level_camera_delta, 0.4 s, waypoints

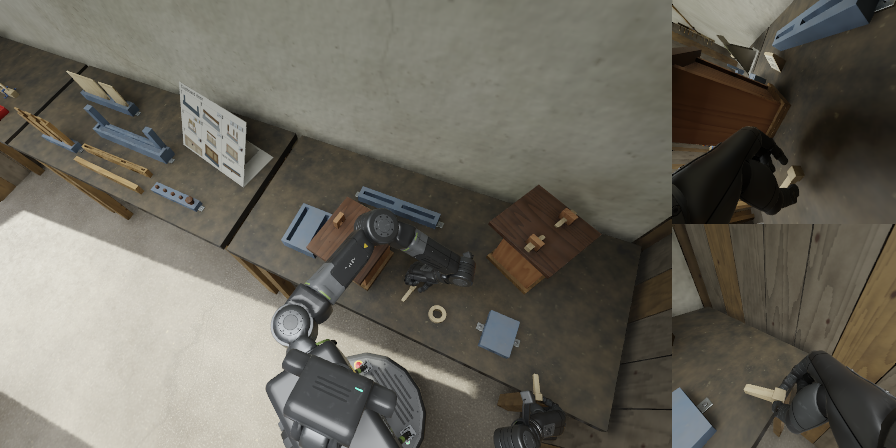R 405 1150 15, 11 85 52, 98 -1 -20, 4, tips 16 34 123, 16 60 125, 6 45 63, -10 43 56, -22 42 51. L 112 1217 369, -28 91 -30, 74 0 -68, 18, tips 15 -23 124, 15 -69 126, 7 -43 74, -10 -40 66, -22 -39 60. Base. Camera 1251, -12 89 45, 99 13 0

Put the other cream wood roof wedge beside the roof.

R500500500500500500496t504530485i506470485m500499501r500500500l500500500 L499518499500501500490t500494500i501510500m500500500r500500500l501500500 B500500500
